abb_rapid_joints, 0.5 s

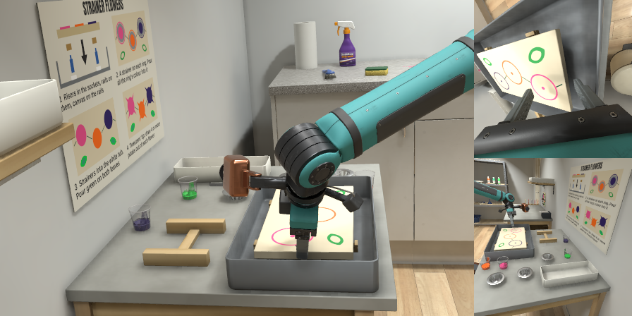R joints -20 -8 119 -32 79 34, 537 54 89, 6 -53 -85, 10 85 -52, 80. Camera 543 1062 550, 10 -95 -29, -99 -8 -8
MoveAbsJ [-20.4,-7.8,118.8,-31.6,79.5,34.2], vmax, fine, tool0;
g_MoveTo 79.7;

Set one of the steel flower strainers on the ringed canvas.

MoveAbsJ [-12.6,-8.1,115.1,-28.5,79.1,28.9], vmax, fine, tool0;
g_MoveTo 82.7;
